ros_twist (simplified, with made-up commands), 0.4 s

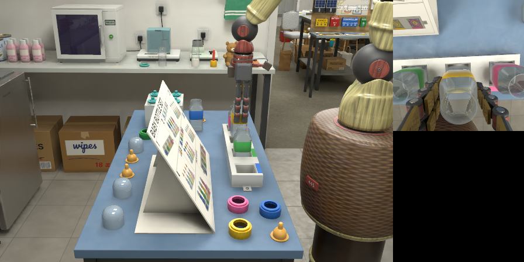R 365 -215 139, 0 0 -100, -35 -94 0, 53. Base. Camera 924 867 578, -32 -86 -39, -94 35 1

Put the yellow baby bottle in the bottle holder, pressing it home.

twist: {linear: {x: -0.002, y: 0.002, z: -0.023}, angular: {x: 0.00, y: 0.00, z: 0.00}}
gripper: {position: 0.040}
cmd_vel: {linear: {x: 0.000, y: 0.000}, angular: {z: 0.000}}
